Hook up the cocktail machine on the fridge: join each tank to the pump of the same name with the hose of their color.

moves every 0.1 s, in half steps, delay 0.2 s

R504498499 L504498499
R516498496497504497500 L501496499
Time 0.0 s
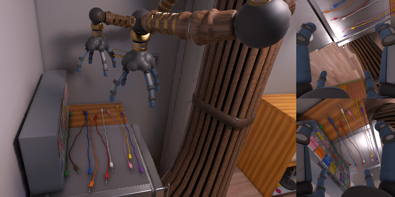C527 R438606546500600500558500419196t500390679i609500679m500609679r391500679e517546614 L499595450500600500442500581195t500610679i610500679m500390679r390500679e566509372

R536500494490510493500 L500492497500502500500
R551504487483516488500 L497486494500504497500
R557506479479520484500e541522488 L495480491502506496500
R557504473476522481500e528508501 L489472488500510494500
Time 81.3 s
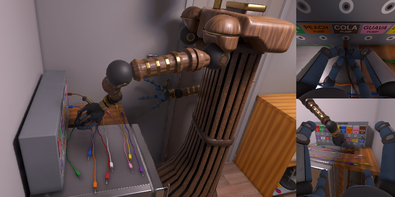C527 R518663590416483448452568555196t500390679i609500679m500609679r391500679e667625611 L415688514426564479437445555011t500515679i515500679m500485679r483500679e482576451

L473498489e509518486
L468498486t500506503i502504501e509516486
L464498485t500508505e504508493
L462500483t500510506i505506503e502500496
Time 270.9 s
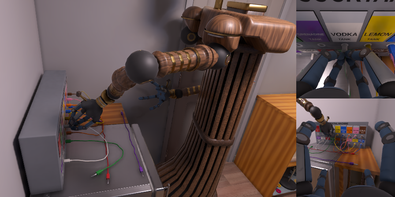C527 R518663590416483448452568555196t500390679i609500679m500609679r391500679e667625611 L420663478427565479437446555006t500510676i510492675m498485680r485500677e502556415

L503504497t500504502i503504502m502503498r499500500
L521506502t500509503i508504503m502497499r495500501
L528502506t500513502i514504503m501491499r490500501
L531494509t500512501i513504502m500488501r490500502
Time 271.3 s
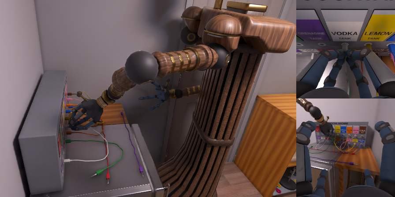C527 R518663590416483448452568555196t500390679i609500679m500609679r391500679e667625611 L421663478426564479437446555008t500513677i512495677m500485679r484500677e502556415

L531484509500494500500t500508500m500491501r493500501
L537478509500488500500i505502500
L549474508499482499500
L564474503500478497500t500502500i503500500m500497500r498500500
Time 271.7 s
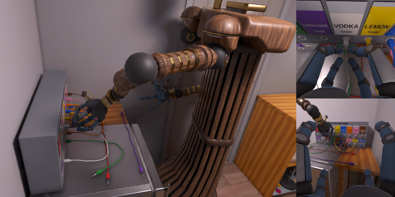C527 R518663590416483448452568555196t500390679i609500679m500609679r391500679e667625611 L427661479427565477435446553032t500526679i525499679m500475679r474500679e503556414

L574484488500472497500t500507500i508500500m500492500r492500500
L580496471500468497500t500513500i513500500m500487500r487500500
L579512455500468497500t500512500i512500500m500488500r488500500
L574524441500466497500t500507500
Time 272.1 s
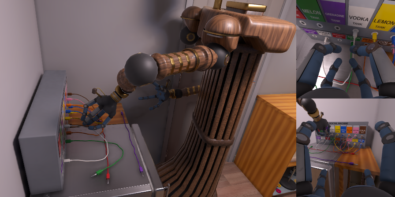C527 R518663590416483448452568555196t500390679i609500679m500609679r391500679e667625611 L442657477434566465426447540042t500531679i531500679m500469679r469500679e503557414

L565534432500464497500
L557540426500464497500
L550544425501466499500
L543546426501466499500
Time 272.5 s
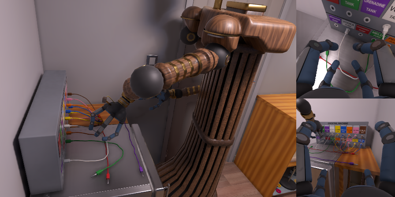C527 R518663590416483448452568555196t500390679i609500679m500609679r391500679e667625611 L458664463446568450417448519062t500541679i541500679m500460679r460500679e508565409

L531550434500468497500
L518550444500474497500
L507540463501480499500
L501528480501486499500
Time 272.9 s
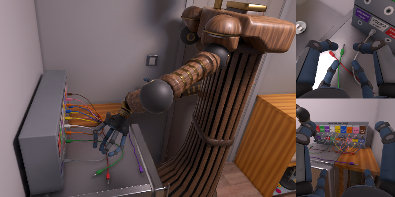C527 R518663590416483448452568556196t500390679i609500679m500609679r391500679e667625611 L466675447460569439414449498062t500541679i541500679m500459679r459500679e516574403

L500512494
L501502501
hold
hold
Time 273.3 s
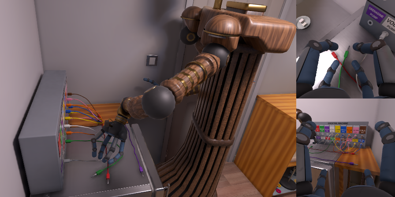C527 R518663590416483448452568555196t500390679i609500679m500609679r391500679e667625611 L466680442466570437414449490062t500541679i541500679m500459679r459500679e519579402

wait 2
L499500499499504501500t500495500i495500500m500506500r506500500
L497502494499510501500t500490500i489500500m500510500r510500500
L496504490500516500500t500497499i496500498m500505498r504500498
L492508486500520500500t500499500i499500500m500502500r502500500
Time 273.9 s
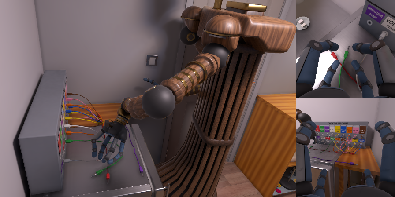C527 R518663590416483448452568555196t500390679i609500679m500609679r391500679e667625611 L466680442465569437414449491060t500540679i540500679m500460679r460500679e519578402

L492514483500526500500t500497500i497500500m500503500r503500500
L492518483500530500500t500497499i496500499m500504499r504500499e525478479
L495522486501528501500t500499500i499500500m500501500r501500500e537498476
L497526491501524501500i500501500m500501500r500501500e546518473
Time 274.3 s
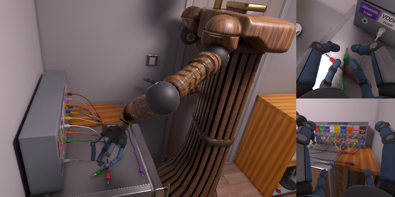C527 R518663590416483448452568555196t500390679i609500679m500609679r391500679e667625611 L463683438454569444414449508046t500533679i533500679m500467679r467500679e521574399

L500530497500516500500t500497500i496500499m500504499r504500499e547540477
L499530501t500499501i500500501m500501501r501500501e540554487
L488518514t500499500i499500500m500501500r501500500e514542500
L481506524t500496498i495500498m500506498r505500498
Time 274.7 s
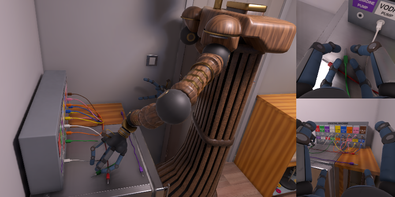C527 R518663590416483448452568555196t500390679i609500679m500609679r391500679e667625611 L462690437447569452416450520041t500531678i530500678m500471678r470500678e530577394

L487500518t500499500i499500500m499498500r500500501
Li501500501m499498501r499500501
L506504497i502500502
L509510495t500498500i500500501m500501501r502500500
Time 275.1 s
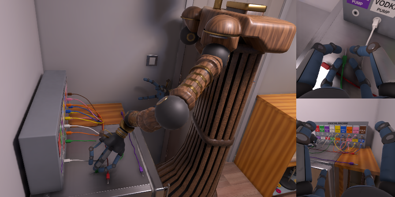C527 R518663590416483448452568555196t500390679i609500679m500609679r391500679e667625611 L459692440447569452416450520037t500529678i529500677m500472678r472500678e530584395

L507512499t500492500i493500500m500507500r508500500
L506512503t500488500i488500500m500511500r512500500
L504508504t500488500i488500500m500511501r512500500
L504504504t500498499i497500498m499502499r504500498
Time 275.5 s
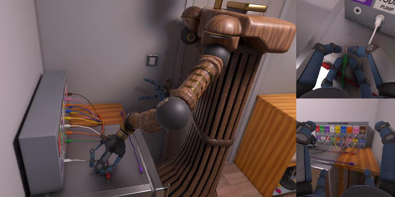C527 R518663590416483448452568555196t500390679i609500679m500609679r391500679e667625611 L460694439447569452416449520033t500527679i528500679m500474678r473500679e530585395

L504502504t500495497i492500496m498508496r510499495
Lt500492496i488500494m497513493r514498493
Li489500496
hold
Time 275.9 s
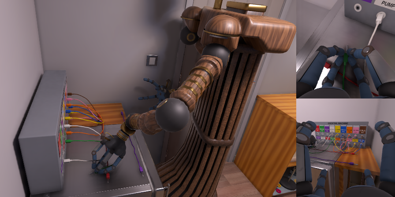C527 R518663590416483448452568555196t500390679i609500679m500609679r391500679e667625611 L460696439447569452416449520014t500516677i516500676m503482678r481503678e530586396

L503490503t500498499i496500498
L504482504
L507472504
L508464506
